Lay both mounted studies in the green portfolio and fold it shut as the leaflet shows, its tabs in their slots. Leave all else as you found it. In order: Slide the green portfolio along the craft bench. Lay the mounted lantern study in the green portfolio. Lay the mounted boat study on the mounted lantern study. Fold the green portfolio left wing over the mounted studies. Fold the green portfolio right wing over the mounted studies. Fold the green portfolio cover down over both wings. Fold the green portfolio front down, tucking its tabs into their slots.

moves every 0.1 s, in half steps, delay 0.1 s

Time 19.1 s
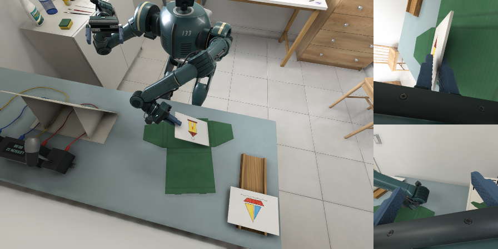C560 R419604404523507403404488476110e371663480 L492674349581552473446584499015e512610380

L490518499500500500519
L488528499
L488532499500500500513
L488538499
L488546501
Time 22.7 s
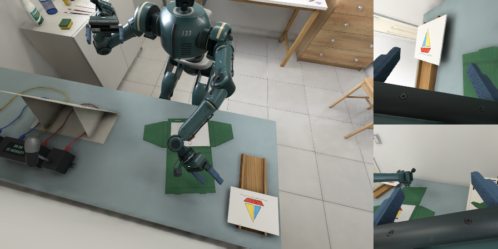C560 R419604404523507403404488476110e371663480 L528674282568541439460590515110e536628369

L549488464484506477500
L526494482489504487500
hold
hold
L516526495
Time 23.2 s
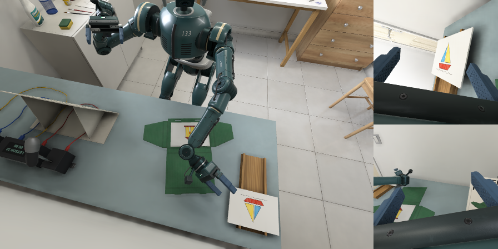C560 R419604404523507403404488476110e371663480 L539672273570523432475597506110e539632369

L537550489500502500500
L547552488
L545536488
L543522489
L543512489
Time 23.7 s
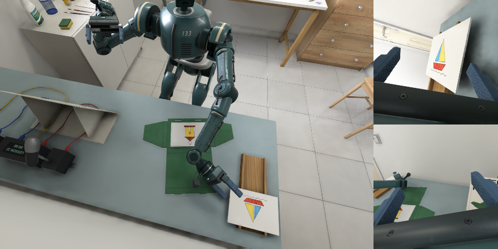C560 R419604404523507403404488476110e371663480 L548681271570523432475597506110e541638369

L535502493
L525500494500500500460
L514498497500500500460
L504500498500500500460
L498500500500500500460
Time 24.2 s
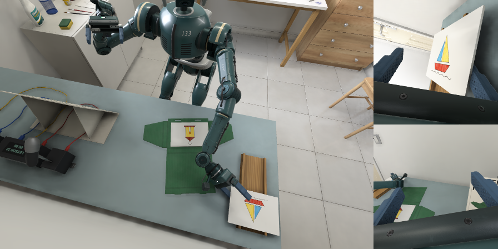C560 R419604404523507403404488476110e371663480 L556683269570523432475597506097e545639369

L496500500500500500460
L498500500500500500460
L500500500500500500460
L502500500500500500460
L502500500500500500460
